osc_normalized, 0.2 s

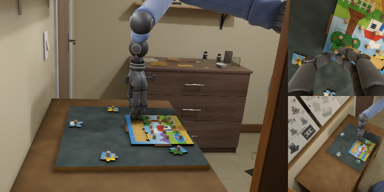R 693 -202 61, 0 0 -100, -33 95 0, 3, tips 0 -14 176, 15 15 178, -15 8 178. Base. Camera 784 990 510, -10 -95 -30, -99 8 7

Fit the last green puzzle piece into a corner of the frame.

[0.001, 0.006, -0.001, 0.002, 0.002, 0.028, 0.97, 0.000, 0.000, 0.000, 0.000, 0.000, 0.000, 0.000, 0.000, 0.000, 0.000, 0.000, 0.000]
